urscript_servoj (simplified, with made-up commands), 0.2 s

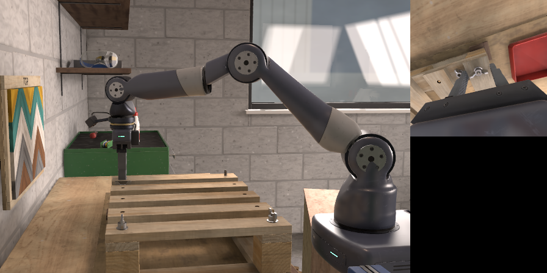R joints 20 58 39 0 83 -20, 647 -215 148, 1 -1 -100, -1 -100 1, 53. Torso joints 545. Base. Camera 634 1034 403, -16 -98 -13, -99 17 1
servoj([0.3487, 1.0082, 0.6763, -0.0073, 1.4478, -0.3422])
rq_move(133)
set_torso([0.545])
set_base([0.000, 0.000, 0.0000])

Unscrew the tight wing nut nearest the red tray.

servoj([0.3483, 1.0091, 0.6745, -0.0077, 1.4497, -0.3419])
rq_move(187)
set_base([0.000, 0.000, 0.0004])
